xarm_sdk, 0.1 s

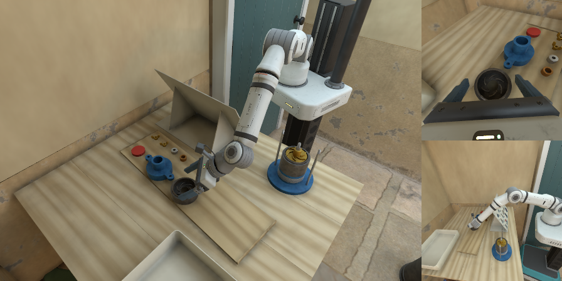R 781 238 69, 59 -46 -66, -62 -78 -1, 105. Base. Camera 1021 757 778, -41 -62 -67, -84 55 0
arm.set_servo_cartesian([781.0, 238.2, 69.0, -179.5, -48.7, -38.8])
arm.set_gripper_position(812)
base.move(0.0, 0.0, 0.0)

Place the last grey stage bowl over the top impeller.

arm.set_servo_cartesian([781.6, 238.0, 56.7, -179.5, -48.7, -38.8])
